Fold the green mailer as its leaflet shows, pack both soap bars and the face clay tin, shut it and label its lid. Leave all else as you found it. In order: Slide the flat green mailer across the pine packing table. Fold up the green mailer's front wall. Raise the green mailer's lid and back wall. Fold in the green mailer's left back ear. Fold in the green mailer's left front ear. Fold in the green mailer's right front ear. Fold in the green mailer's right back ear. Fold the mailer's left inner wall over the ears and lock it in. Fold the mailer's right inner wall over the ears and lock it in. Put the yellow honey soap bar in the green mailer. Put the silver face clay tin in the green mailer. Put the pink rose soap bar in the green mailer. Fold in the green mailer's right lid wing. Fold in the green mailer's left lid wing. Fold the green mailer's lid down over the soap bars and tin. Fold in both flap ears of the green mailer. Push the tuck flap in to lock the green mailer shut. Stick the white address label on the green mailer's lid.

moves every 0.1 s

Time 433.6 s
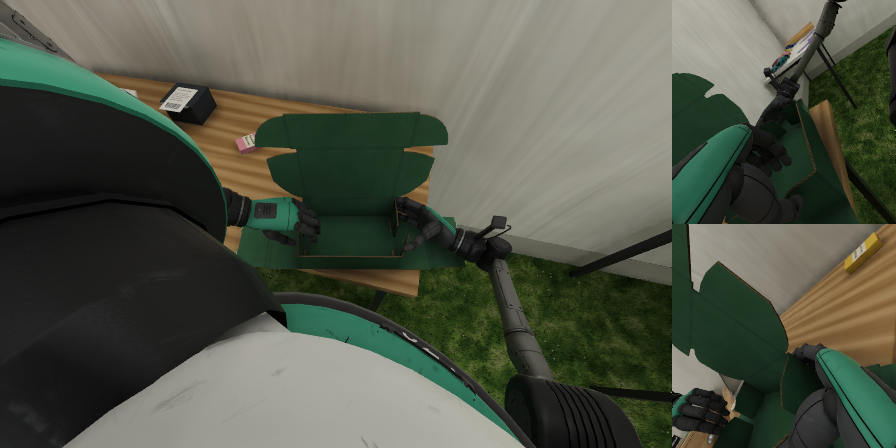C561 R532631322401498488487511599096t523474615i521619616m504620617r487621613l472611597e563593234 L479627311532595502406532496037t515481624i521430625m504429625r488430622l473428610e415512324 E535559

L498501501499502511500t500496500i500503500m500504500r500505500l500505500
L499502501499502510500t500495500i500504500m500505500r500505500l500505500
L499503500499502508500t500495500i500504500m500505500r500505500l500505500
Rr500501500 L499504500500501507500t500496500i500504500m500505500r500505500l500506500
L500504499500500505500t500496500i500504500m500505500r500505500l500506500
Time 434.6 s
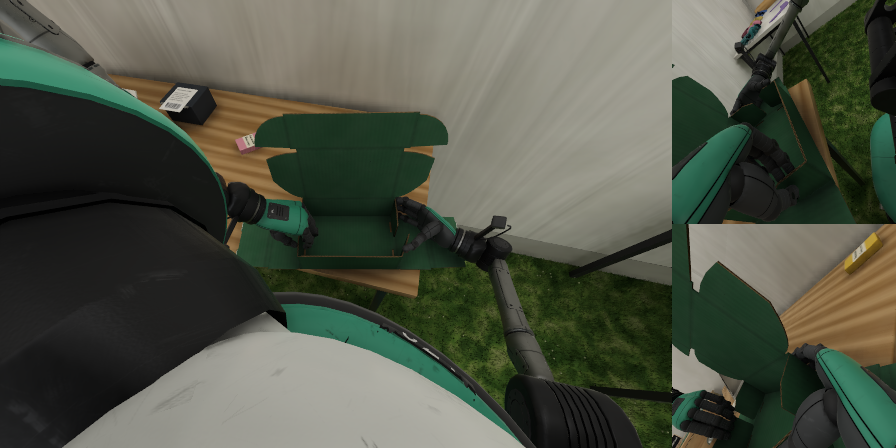C561 R532631322401498488487511599096t523474615i521619616m504620617r487620613l472611597e563593234 L477631310509600500400509498009t515468624i521442625m504445625r488446622l472446610e416509324 E535559

L501503498500500504500t500495500i500505500m500505500
L501502499500500503500t500495500i500505500m500504500
Rr500499500 Lt500499500i500505500
Lt501492498i500503499m500502499r500503500l500503500
Lt503479492i499509496m500505497
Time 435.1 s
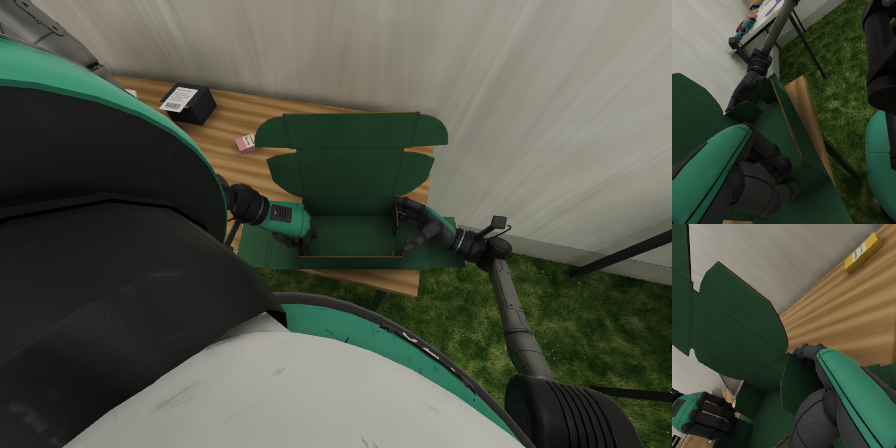C561 R532631322401498488487511599096t523474615i521619616m504620617r487620613l472611597e563593234 L477632309506600500400506498000t515464624i521449625m504449625r488449622l472449610e417510324 E535559

Rr500501500 Lt505466483i499515492m501509495
Lt505464480i499516491m501510494r501507497
Lt505464481i498517491m501511494r501508496l500501500
Rr500499500 L501500500
hold
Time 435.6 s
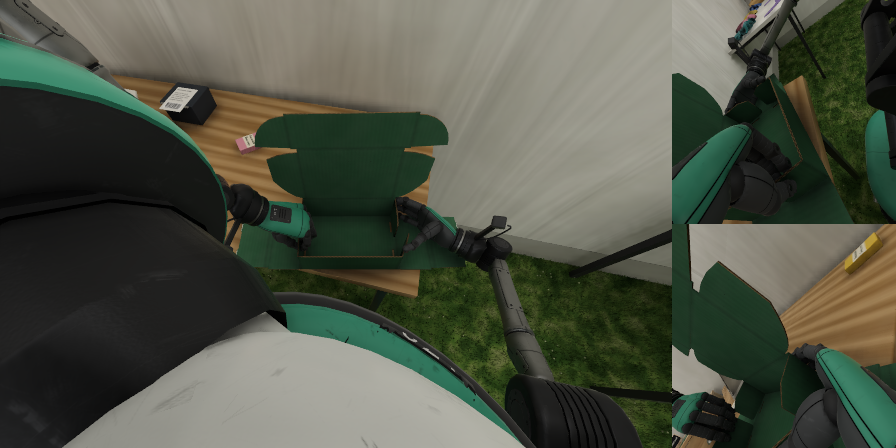C561 R532631322401498488487511599096t523474615i521619616m504620617r487620613l472611597e563593234 L477632309506600500400506498000t515462624i521450624m502450625r487450622l472451610e417510324 E535559

hold
Rr500501500 L502500498500498500500
L503499495500497500500
L504499492500497500500
Rr500499500 L504499492500496500500
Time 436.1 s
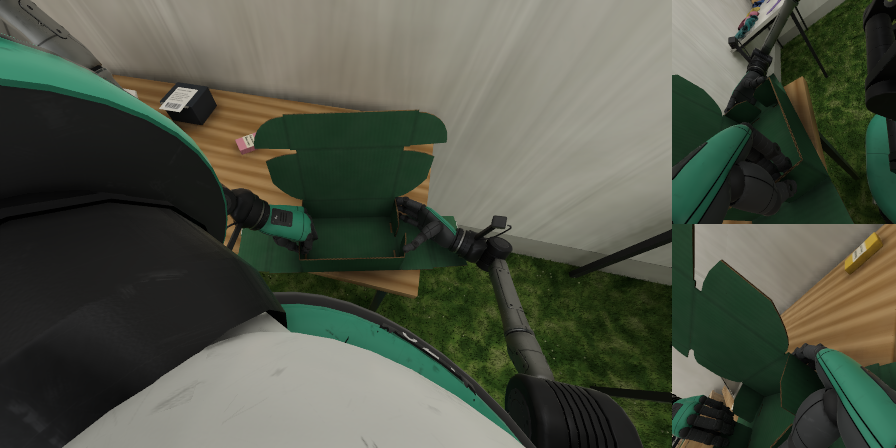C561 R532631322401498487487511599096t523474615i521619616m504620617r487621613l472611597e563593234 L478632307505600500400505495000t515462624i521450624m502450625r487451622l473451610e417511325 E535559

L504500492500496500500
L504500492500496500500
Rr500501500 L504499491500496499500
L503499493
L502499495500498500500
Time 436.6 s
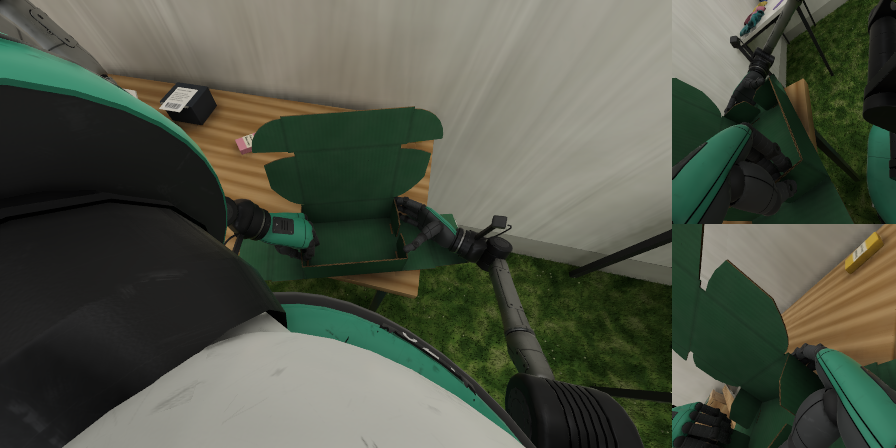C561 R532631322401498487487511599096t523474615i521619616m504620617r487621613l472611597e563593234 L479632303506600501401506490000t515462624i521450624m502450625r487451622l473451610e418512326 E535559

Rr500499500 Lt504465481r502507496
hold
hold
R499498499r500501500
R499495499
R499494499501501500500
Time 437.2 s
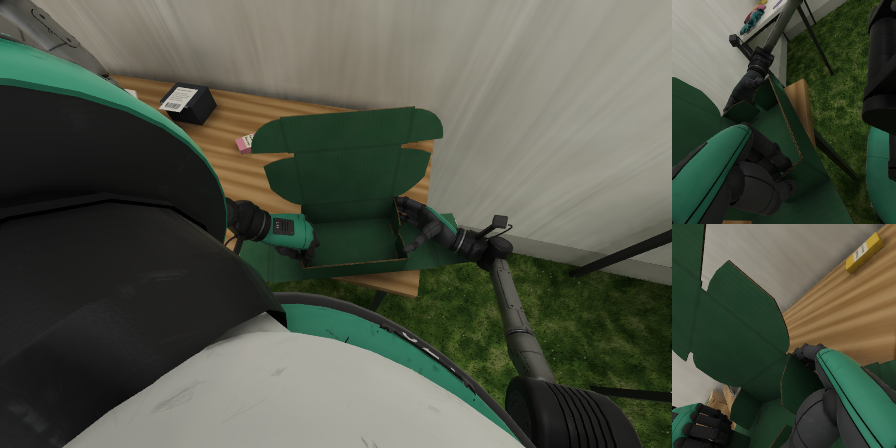C561 R532630322401498487487511599096t520474615i521619616m504620617r487621613l472611597e563594233 L479632303505600500401505489000t515462624i521449624m502451624r487451621l473451610e419512326 E535559

R499494499501501499500r500499500
R499496497501502496500
R498497496501503493500
R497499495500503492500r500501500
R497500496500502493500
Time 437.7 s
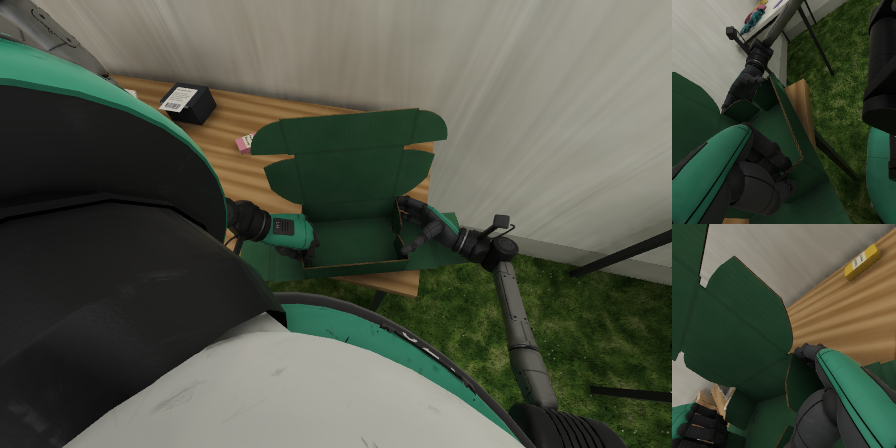C561 R532629321401506491492512599096t516474615i521620615m504620617r487620613l472611597e562597225 L479632303505600500401505489000t515462624i521449624m502451624r487452621l473451610e419512326 E535559

R498502497
R499504499r500499500
R499505500500500500500
R499505499 Lt503465481r501505497
R499504499r500501500
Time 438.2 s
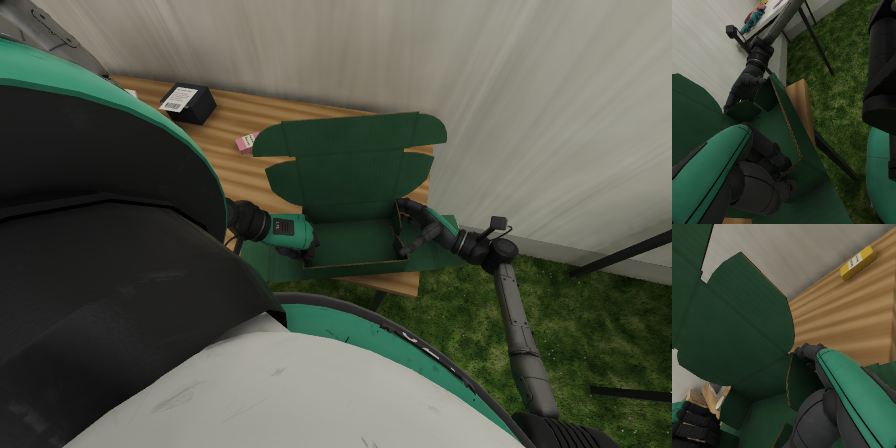C561 R531631320401510492494512599096t520474615i521620615m504620617r487620613l472611597e562598224 L479632303505600500401505489000t515462624i521449624m502451624r487452621l473451610e419512326 E535559

R499503499
hold
hold
hold
R499504499r500499500
R499506498
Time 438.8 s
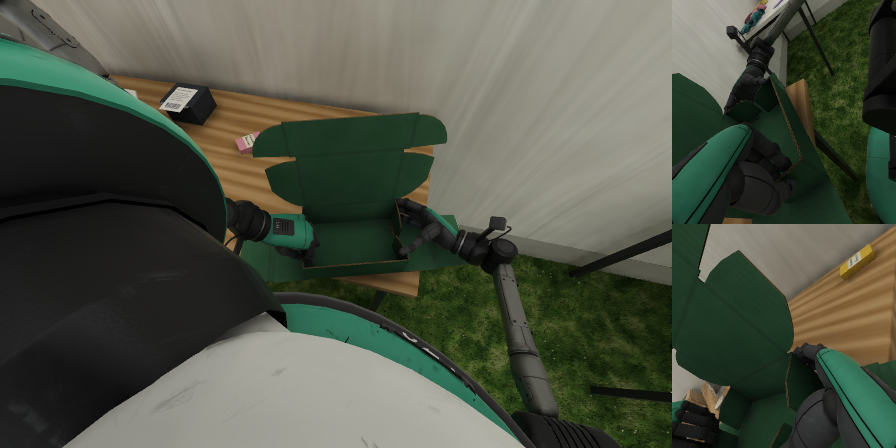C561 R531631321401510492493513599096t521474615i522620615m504620617r487621613l472611597e562597224 L479632303505600500401505489000t515462624i521449624m502451624r487451621l473451610e419512326 E535559

R499506498
hold
R500505499 Lt502465481m503511494r502506497
R500506499
hold
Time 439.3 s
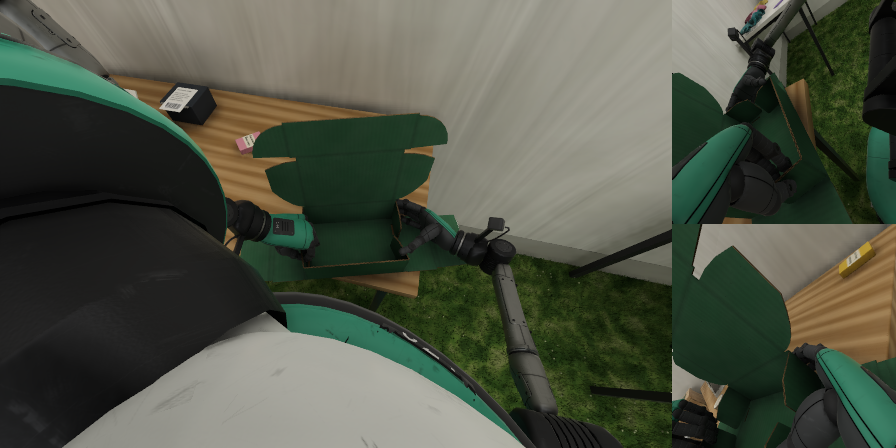C561 R531632321401510492493513599096t526474614i522620616m504620617r487620613l472611597e562597225 L479632303505600500401505489000t515462624i521449624m502451624r488451621l473451610e419513326 E535559

R499504498502500500500r500501500
hold
hold
R500504498r500499500
R500505498
R500506498
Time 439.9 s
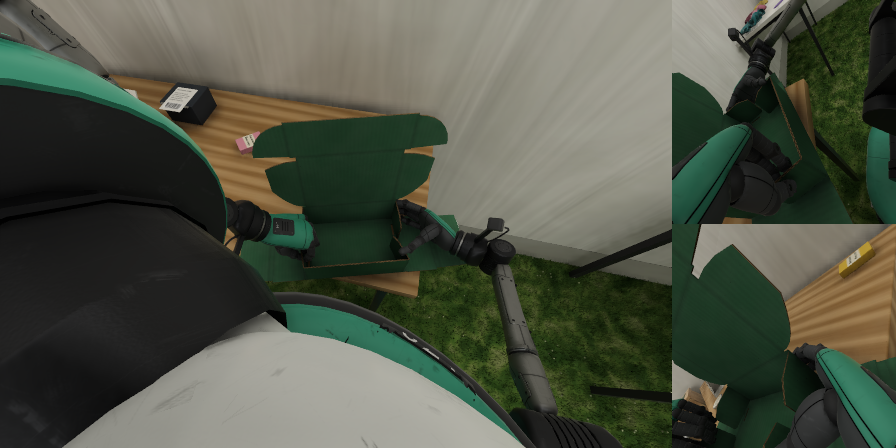C561 R531632321401510492493513599096t527474614i522620616m504620617r487620613l472611597e562597225 L479632303505600500401505489000t515462624i521449624m502451625r488451621l473451610e419512326 E535559

R500507498
Rr500501500 Lt502465481i498518491m503512493r501505497
hold
hold
R500506498r500499500 L501499500501499498500t500481493i499509496m500506497r500503499
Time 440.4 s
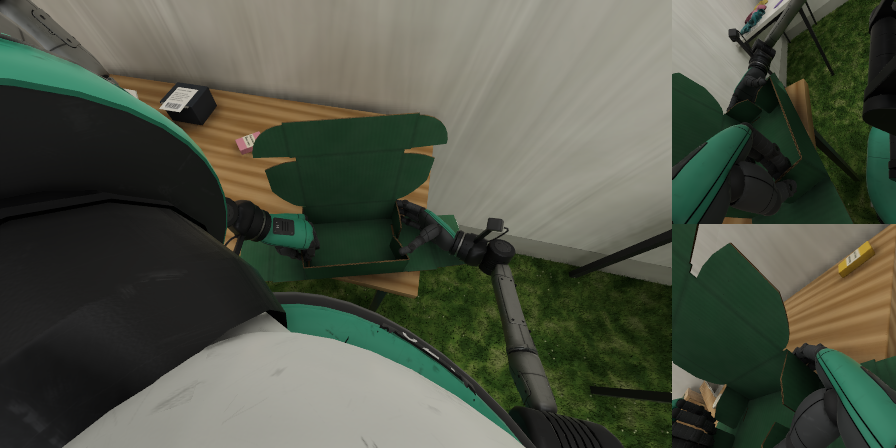C561 R531633321401510492493513599096t528474614i522620616m504620617r487621613l474611598e562597225 L479632303505600500401505489000t515461624i521449624m505450625r488451621l473451610e419513326 E535559

R500507498 L500499500501499496500t499500500i501500500m498501500r499500500
L500498501501499495500t500501500i501499500m498499500r500499500l500499500
Rr500501500 L500498501500499495500t500501500i501498500m499498500r500498500l500498500
L500498500500499494500t500501499i500498499m499498499r500498500l500497500
R499507498 L499498500501499494500t500501499i500497500m500497499r500497500l500496500
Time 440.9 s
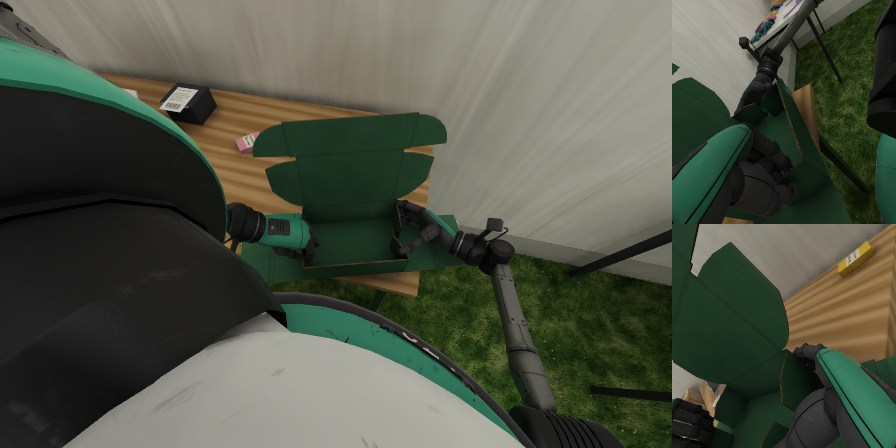C561 R531633321401510492493513599096t529474614i522619616m504620617r487621613l474611598e562597226 L480631303514599502402514487003t515465624i521447624m503448625r488449621l473449610e414514324 E535559

Rr500499500 L499497501501498494500t500507500i500491501m500489500r500489500l499486501
L499494501501498492500t500510500i500488501m501487500r501490500l499484500
L497487500502497488500t500507501m501489501r500488500l500490500
Rr500501500 L494480499503496485500t500502500r500492500l501494499
L489479498503495483500i500498500l500497499
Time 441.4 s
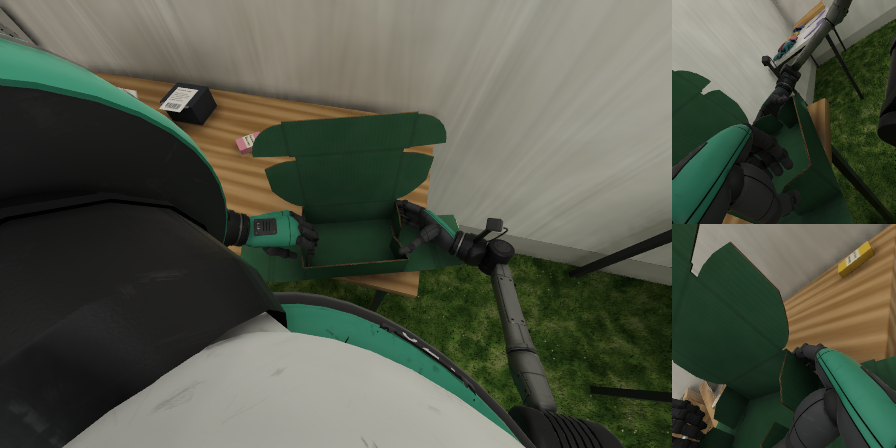C561 R531633321401511492493513599096t530473614i522619616m504620617r487620613l474610598e562597226 L479626303532595506407533483024t515474624i521435625m504434625r488435621l473433610e412513322 E535559

L482484497504494483500
Rr500499500 L469494494504494483500
L458503491504493483500t500498500i500501500m500501500r500502500l500501500
L452510489504493484500t501495500
Rr500501500 L451515488505494485500t500498500
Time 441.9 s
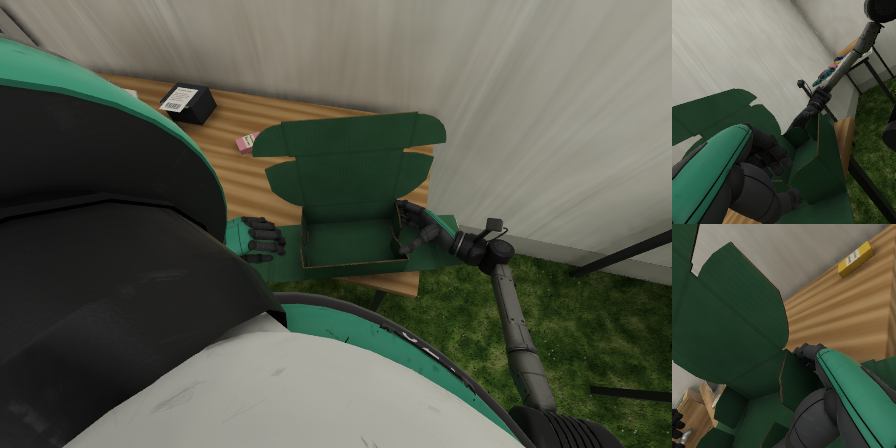C561 R531633321401511492494513599096t530473614i522619616m504620617r487620613l474610598e562597226 L463622300558580518424560477022t515471624i521435625m504434625r488434621l473432609e405523318 E535559

L453523486505495487500t500496499i500502499m500502499
L455529485504495488500t500501500i500501500m500501500
Rr500499500 L455532485504495489500
L456532486504495489500i500499501
L460529487504495491500
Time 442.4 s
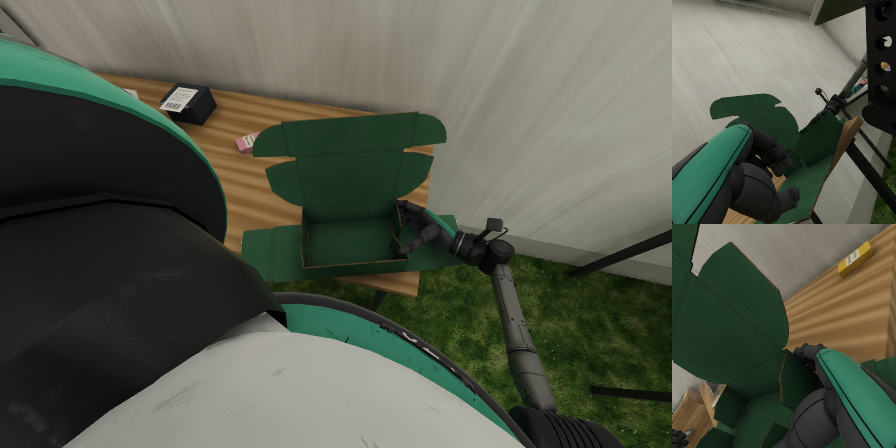C561 R531633321401511492494513599096t530473614i522619616m504620617r487620613l474610598e562597226 L439636293573562529442578477020t515470624i521435625m504435625r488435621l473432609e392546296 E535559

Rr500501500 L467524489503496493500
L481514494502497496500
L494506499
Rr500499500
hold
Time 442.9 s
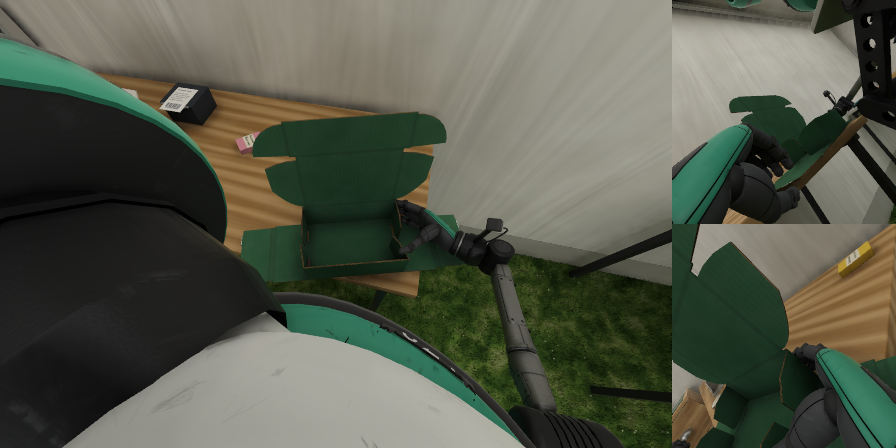C561 R531633321401511492494513599096t530473614i522619616m504620617r487621613l474610598e562597226 L430642289576556534449583477020t515471624i521435626m504435625r488435621l473432609e391557286 E535559

hold
Rr500501500
L500500502
hold
Rr500499500 L500500502
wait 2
Rr500501500
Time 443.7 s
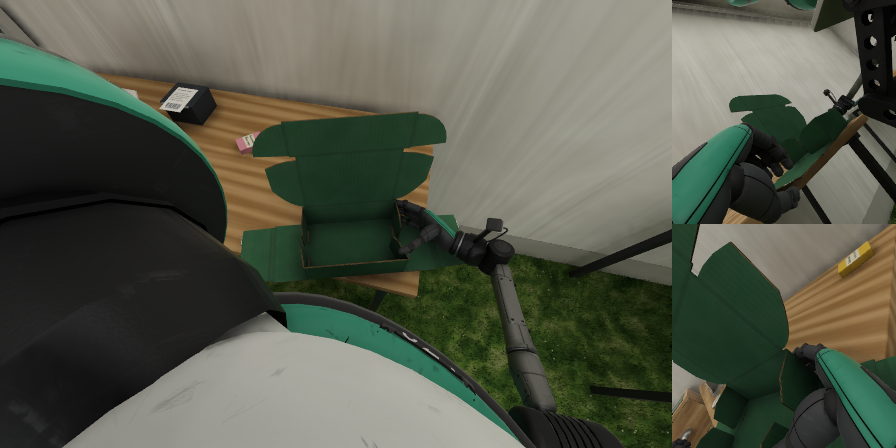C561 R531633321401511492494513599096t530473614i522619616m504620617r487620613l474610598e562597226 L430642290575556534449583477020t515471624i521435626m504435625r488435621l473432609e391557286 E535559

L501506501
L501517502
Rr500499500 L501527503e511527494
L501531503e520535503
L506526505e521530509
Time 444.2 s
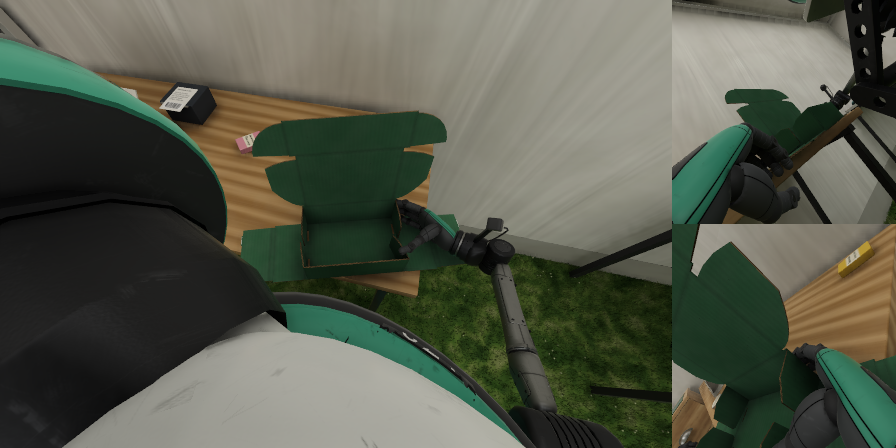C561 R531633321401511492494513599096t530473614i522620616m504620617r487620613l474611598e562597226 L431652291576556534449583477020t515471624i521435626m504435625r488435621l473432609e396567284 E535559

Rr500501500 L513517508e514516507
L517508508
L518501508
Rr500499500 L515492506
L509483504m500499500
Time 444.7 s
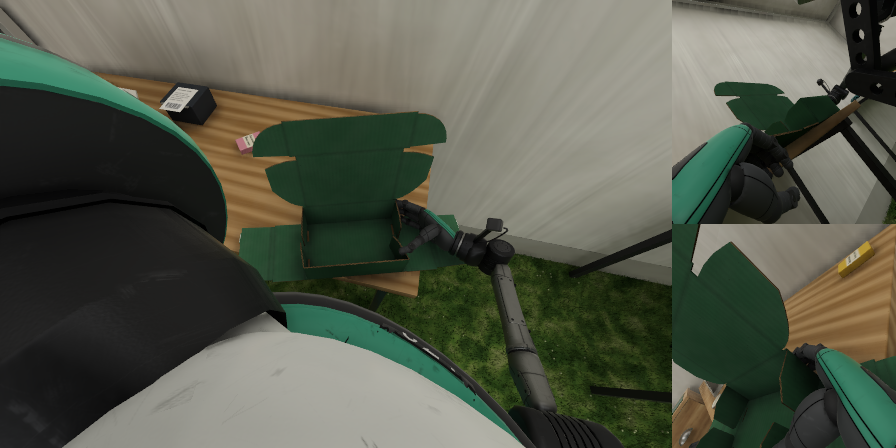C561 R531633321401511492494513599096t530473614i522620616m504620617r487621613l474611598e562597226 L438655294576556534449583477020t515471624i521435626m504436625r488435621l473432609e399569288 E535559

L505475502
Rr500501500 L503469502500501501500
L505466504499502501500
L508466506499504502500m500498501
L511467508499505502500t500505501i500496500m500494501r500496500l500496500
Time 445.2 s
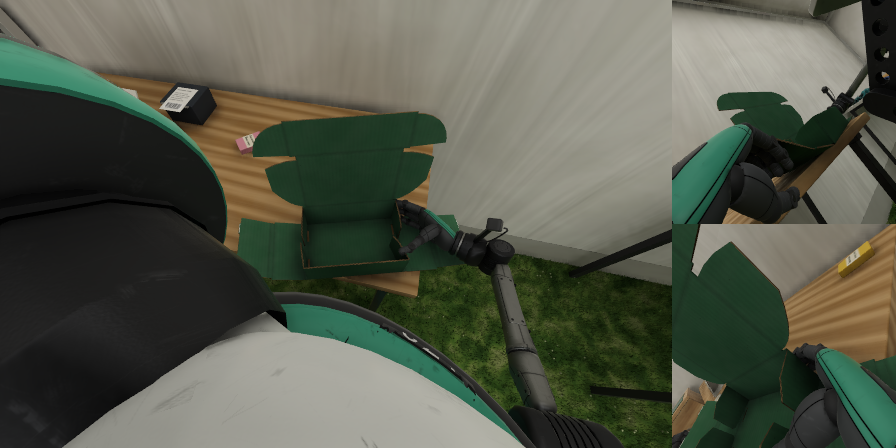C561 R531633321401511492493513599096t530473614i522620616m504620617r487621613l474611598e562597226 L441640296575558532447581477020t515471624i521435626m504436625r488435621l473432609e395553298 E535559

L513467509499505503500m500493501
L516469511498506504500t500504500m500493500
L519471513498507504500
Rr500499500 L522473514498507504500t500504500i500497500m500494500r500496500l500497500
L524476513499506504500t500504500i500496500m500494500l500496500
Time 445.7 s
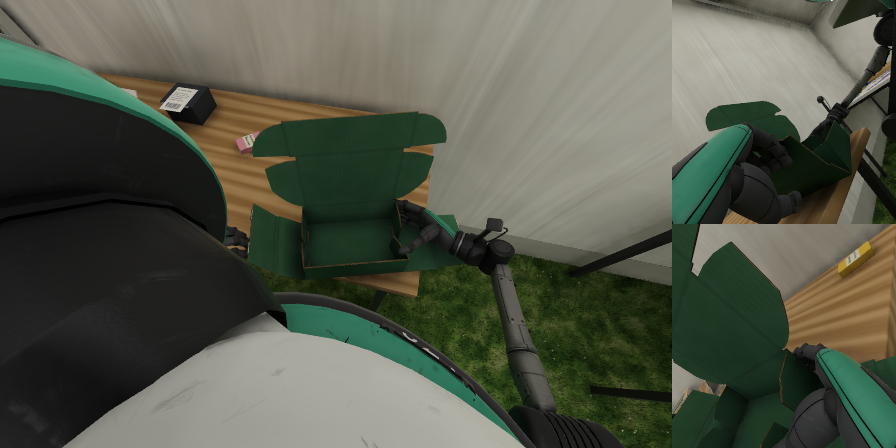C561 R531633321401511492494513599096t530473614i522620616m504620617r487621613l474610598e562597226 L450624301573564522438577481032t515476624i521430626m504428625r488430621l473428609e396533308 E535559

L527479512499506504500t500505500i500495500m500493499r500495500l500495500
L529482512499506504500t500505500i500495500m500492499r500495500l500494500
Rr500501500 L529485511499505504500t500504500l500496500
L528487511499504503500
L522491508499503502500
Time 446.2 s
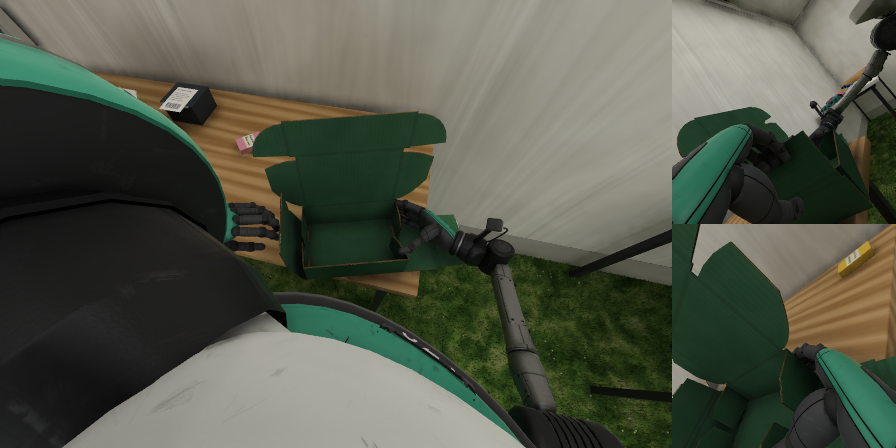C561 R531633321401511492494513599096t530473614i522620616m504620617r487621613l474610598e562597226 L463616305570570515432572486046t515482624i521424626m504419624r488423621l473421609e400519312 E535559

Rr500499500 Lm500500501
hold
L500500501500500500500m500501501
Rr500501500 Lm500502501
hold
Lm500502500
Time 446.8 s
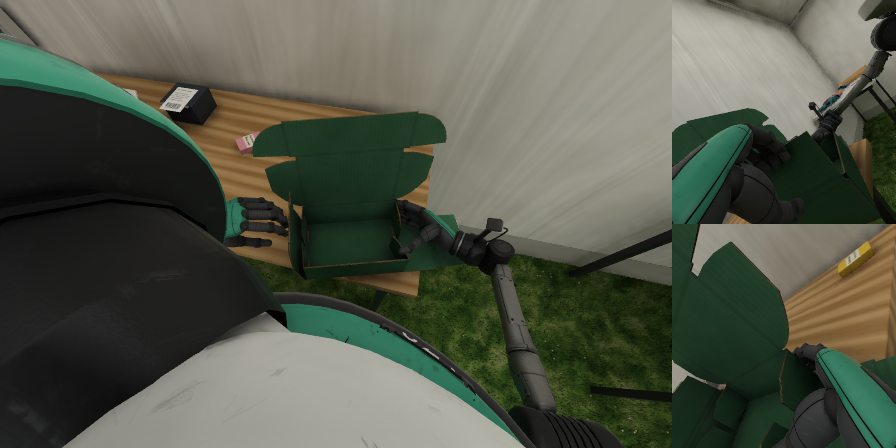C561 R531633321401511492494513599096t530473614i522620616m504620617r487621613l474610598e562597226 L467614307570571513430571487045t515483624i521424626m504422626r488423621l473421609e401518313 E535559

Rr500499500 Lt500503500i500497500m500499500r500497500l500497500
L505502502499502503500t500505500i499493500m500496500r500495500l500496500
L511503504499503506500i499492500r500495500l500496500
Rr500501500 L515503505499504509500i499493500
L517503506499504509500
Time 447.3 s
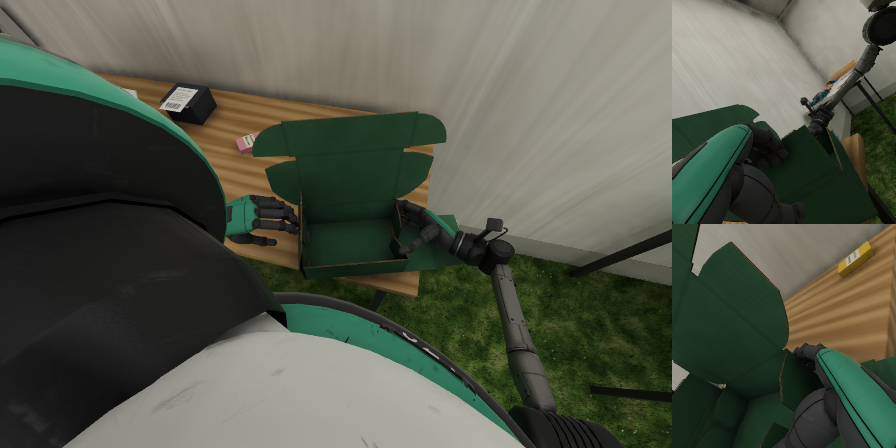C561 R531633321401511492494513599096t530473614i522620616m504620617r487621613l474610598e562597226 L471616308563577509424564490055t515488624i520416626m504418626r488418621l473416609e402515313 E535559

L521508506499503509500
Rr500499500 L525514505499502508500
L525520503499501506500i501500500
L521524503499501505500i501502500
L513517502
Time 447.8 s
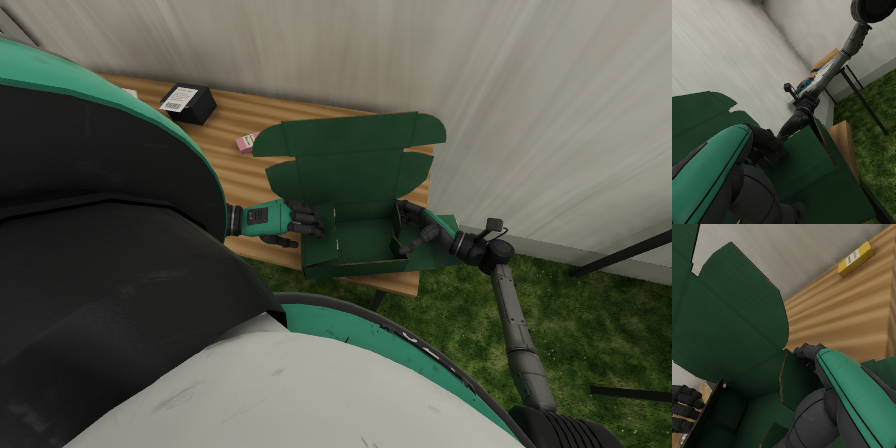C561 R531633321401511492494513599096t530473614i522620616m504620617r488620613l474610598e562597226 L482625309555584505417555492056t515488624i521416625m504419625r488418621l473416609e400522313 E535559

Rr500501500 L505507501i500503500
hold
hold
Rr500499500 L500503500499499504500t500497500i500502500m500503500r500503500l500503500
L501505500499499508500t500495500i500505500m500505500r500505500l500505500
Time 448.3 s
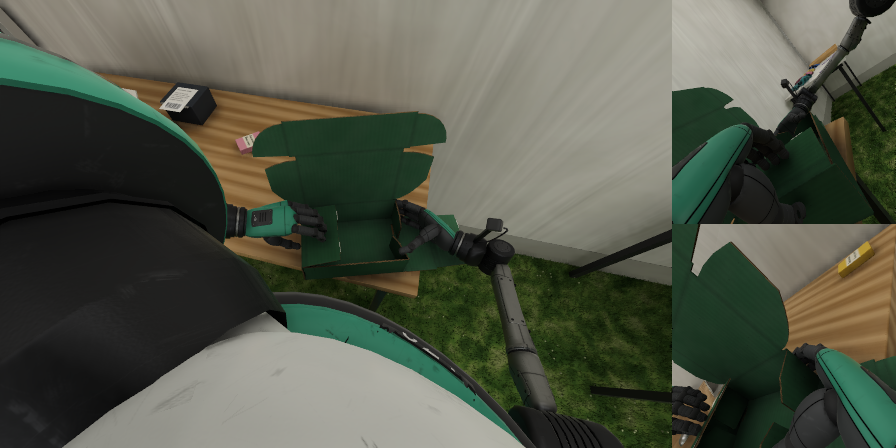C561 R531633321401511492494513599096t530473614i522620616m504620617r487620613l474610598e562597226 L482626309551586505415552491053t515487624i521419626m504418626r488419621l473418609e400524312 E535559

L501506500499500511500i500502500m500502500
Rr500501500 L501507500499500512500t501486498i500507499m500506499r500505500l499504500
L501506501498500514500t502474494i499514498m500510498r500505500l499504500
L501505501498499516500t503470491i499517497m500512497
Rr500499500 L502504502498499516500t502480495i500511498m500507499l500502500
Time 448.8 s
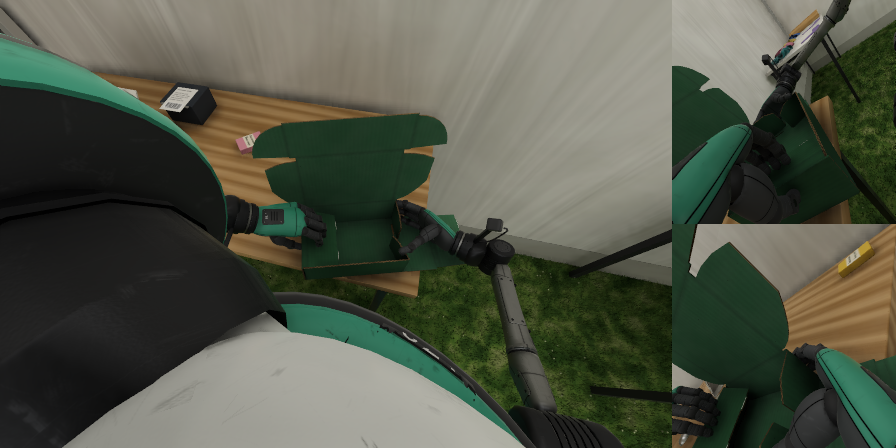C561 R531633321401511492494513599096t530473614i521619616m504620617r487621613l474611598e562597226 L482630309529596504405529489029t515472622i520429625m504427624r488426621l472424609e401520313 E535559

R500507498 L503503502498500515500t501485497i500509499m500506500r500505500l500506500
L504502502499500513500t501491498i500507499r500505500
Rr500501500 L504502501499500511500
L503502501499500510500t501487497i500508499m500504500r500504500l500504500
L502504501498500510500t501485496i500507499m500504500
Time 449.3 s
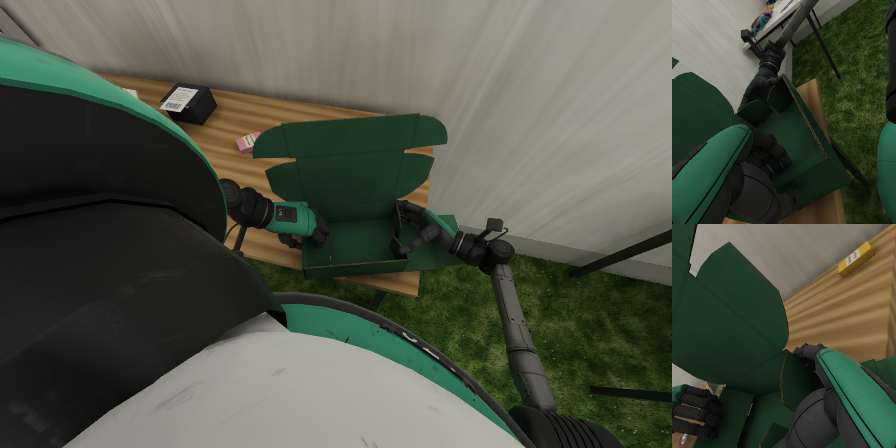C561 R531633321401511492493513599096t530473614i521619616m504620617r487621613l474611598e562597226 L482631309507600501401507489024t515471623i521433625m504431624r488433621l472431609e403518314 E535559

Rr500499500 L501505501498500512500t501484496i500508499r500503500
L501506501499500512500t501482495i500508498m500504499r500503500l500502500
L501507501499500510500t502482495i500509498r500503499l500502500
Rr500501500 L501507501499500507500t502482495i500508498m500504500r500503499l500503500
Lt502482494r500503499
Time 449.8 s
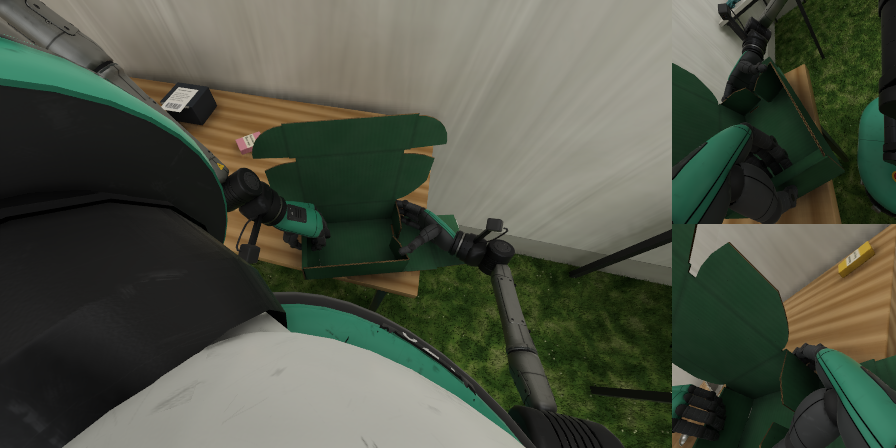C561 R531633321401511492493513599096t530473614i521619616m504620617r487620613l474611598e562597226 L481632309490600499401490489017t514468623i521438624m504436624r488436621l472435609e417512325 E535559

L500506501t503481494i500508498m500504499r500501500
Rr500499500 Lt502485495i500505498m500502499
Lt502488497i500503499m500501500
L499506501500500501500t502484495i500505499m500502500r500501500
Rr500501500 L499505501t504475490i500510497m501505498r500502500
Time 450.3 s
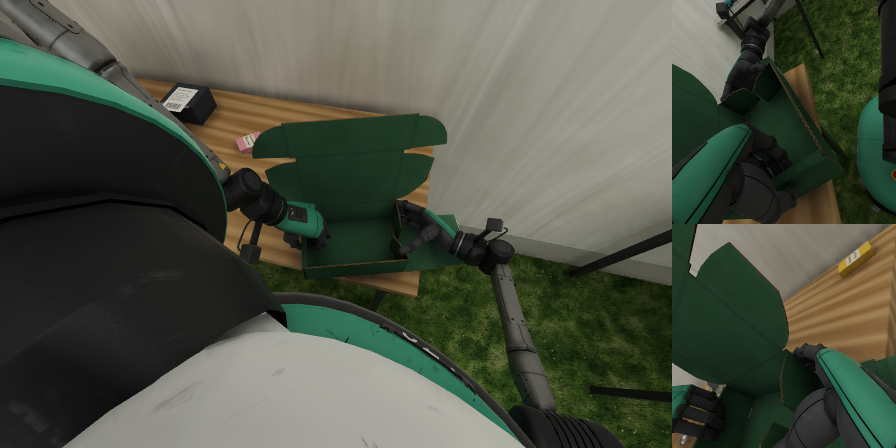C561 R531633321401511492493513599096t530473614i521619616m504620617r488620613l474611598e562597226 L481632309490599499401490490017t514469623i521438624m504436624r488437621l472436609e418512326 E535559

L498504501500500500500t504474490i500511497
L498503501t504472489i500513496m500507498r500503499l500501500
Rr500499500 L498503500t504471488m500507498
L498502500i499514496m500508498r500504499
L497502500500499500500t504470487i499515495m500508497
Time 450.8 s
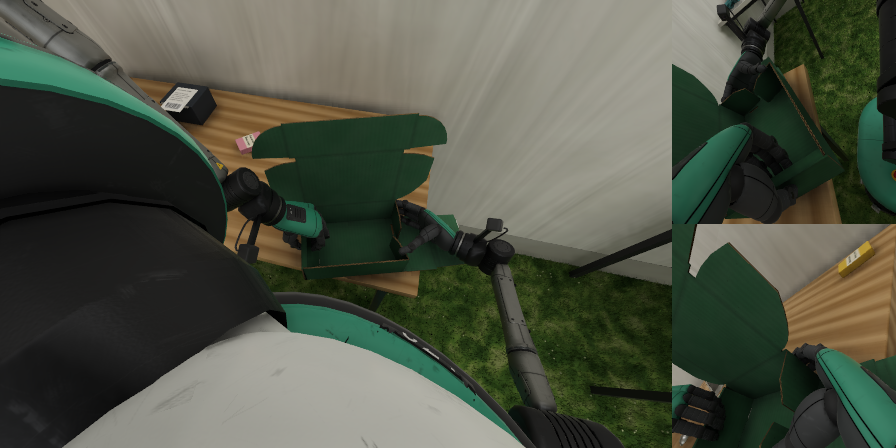C561 R531633321401510492493513599096t530473614i521619616m504620617r488620613l474611598e562597226 L480632309491600499401490490016t515467623i520437624m504435625r487436621l472436609e417512325 E535559

Rr500501500 L497501501
L497501501t505467485i500519493m501511496r501505498l500502500
L498500501500500500500
Rr500499500 L498499501
hold
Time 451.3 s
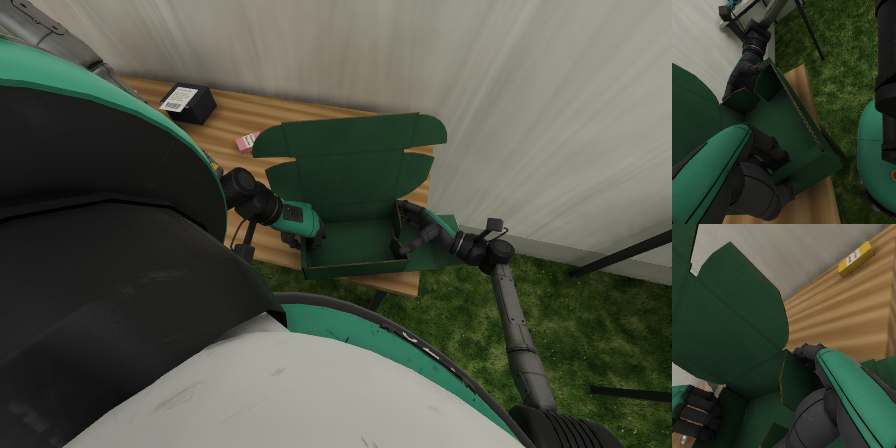C561 R531633321401511492493513599096t530473614i521619616m504620617r487620613l474611598e562597226 L479632309491600499401491490008t516463622i521440624m505439624r488438620l472438609e415511324 E535559

L500498500t503469485i499517494m500509497l500502500
Rr500501500
L500498501i498518493m500510497r500503499l500503500
L500498501
Rr500499500 L500498501
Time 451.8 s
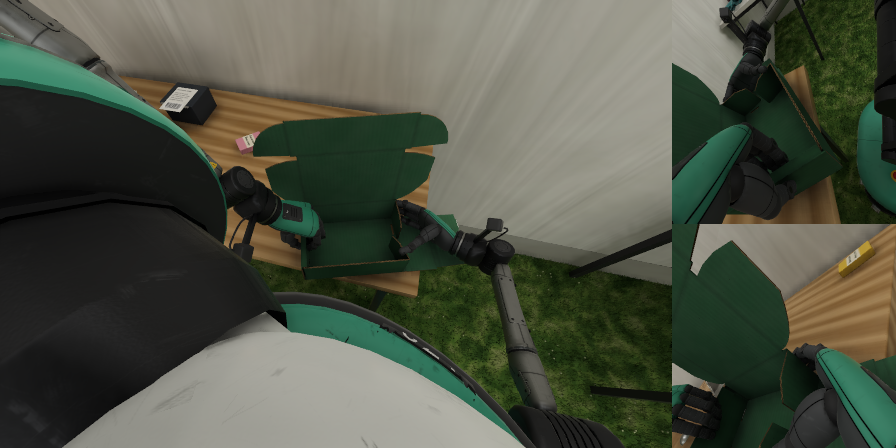C561 R531633321401510492493513599096t530473614i521619616m504620617r487621613l474610598e562597226 L479631309491600499401491490007t515462623i519441624m505440625r488439620l472440609e415511324 E535559

L499498501l502503499
hold
Rr500501500
hold
Li501519492l501501500
hold
L500500501
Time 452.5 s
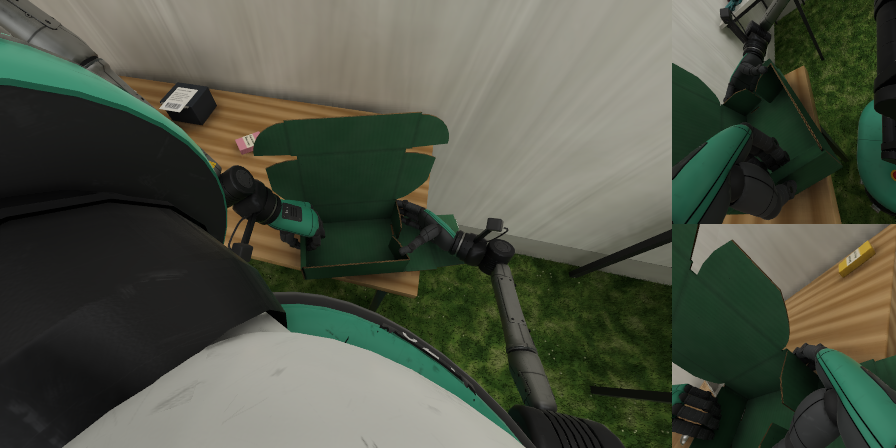C561 R531633321401510492493513599096t530473614i521619616m504620617r487621613l474610598e562597226 L479630309491600499401491490007t515462623i522441624m505440625r488439620l473439609e415510323 E535559

L500503501
L500505501
Rr500499500 L500506501
L500506501
L500507501
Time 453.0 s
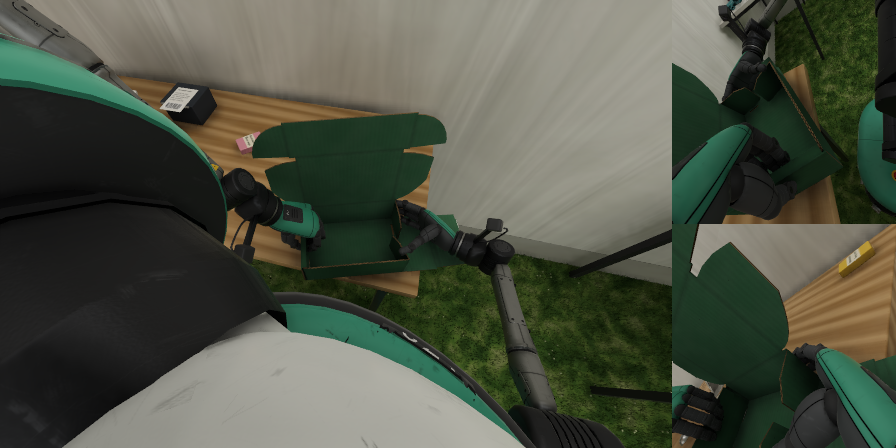C561 R531633321401511492493513599096t530473614i521619616m504620617r488620613l474611598e562597226 L479632309492600499401492490007t515463623i522442624m505441624r488439620l473440609e415512324 E535559

hold
Rr500501500 Lt504468483i498516493m500508496r500501500l500502499
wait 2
Rr500499500
L499506502500499501500
L499506502500499504500
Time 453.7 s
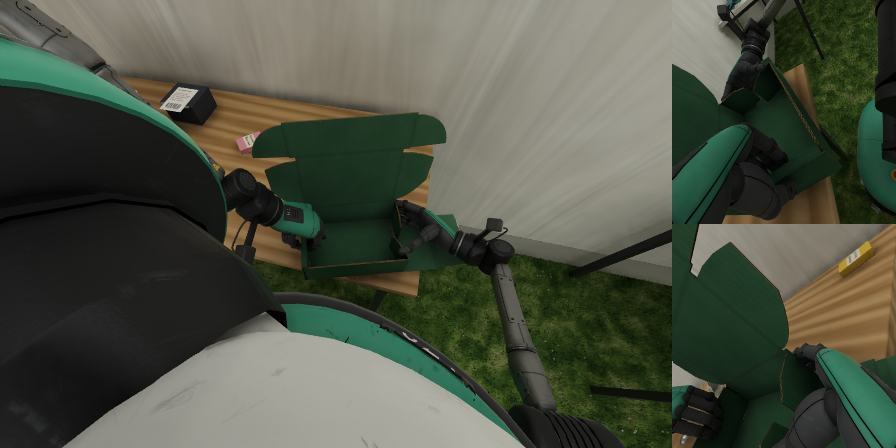C561 R531633321401511492493513599096t530473614i521619616m504620617r488620613l474611598e562597226 L479632309491600499401491490007t515463623i520441624m504440624r488439620l472440609e415512324 E535559

Rr500501500 L500506502499499508500
L501506502499499509500
L501506502499499509500
Rr500499500 L500506502499499509500
L500506502499499509500
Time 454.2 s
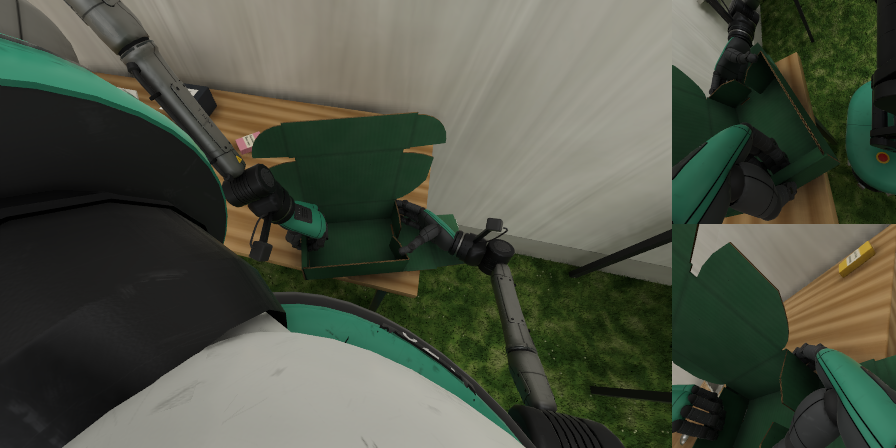C561 R531633321401510492493513599096t530473614i521620616m504620617r487620613l474611598e562597226 L479632309477597498403477489007t515463623i520442624m504441623r488440620l473441609e431506331 E535559

hold
Rr500501500
L498505501
hold
Rr500499500 L498505502499500502500
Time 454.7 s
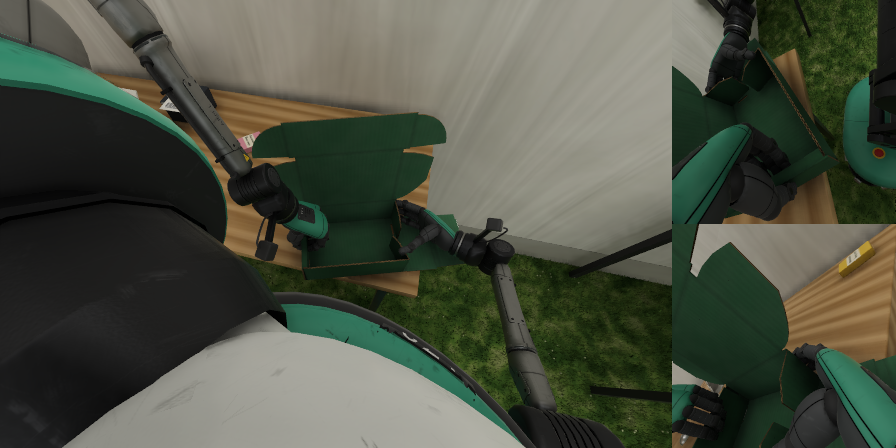C561 R531633321401510492493513599096t530473614i521619616m504620617r487621613l474611598e562597226 L480632309473596497404473489007t515464623i520442623m504441623r488440620l473442608e436505332 E535559

L499505502499500505500
L500506502499499508500e526498506
L500506502499499509500
Rr500501500 L499505502499500509500t505466482i500514495m500507498r500501500
L499505501499500509500e531499502
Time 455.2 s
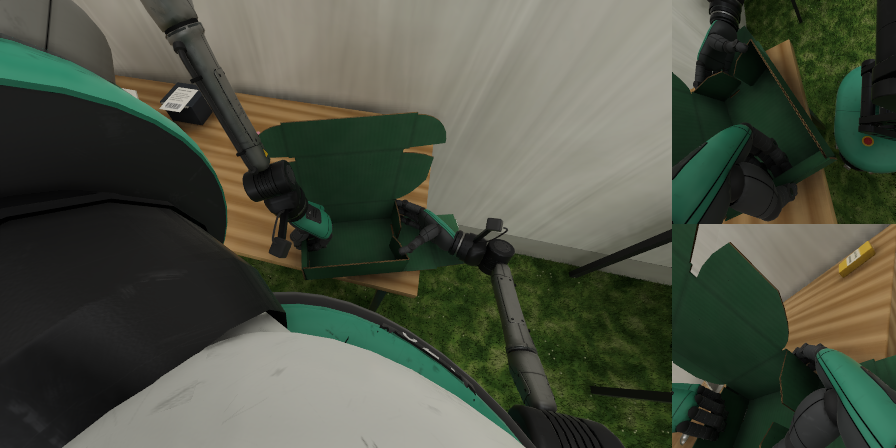C561 R531633321401510492493513599096t530473614i521619616m504620617r487620613l474611598e562597226 L480632309462592496408461490008t515465623i520443623m504441623r488440620l473442608e448502334 E535559

L499505501499499508500e524499502
Rr500499500
L498505501
hold
Rr500501500
Li500512496r500501500
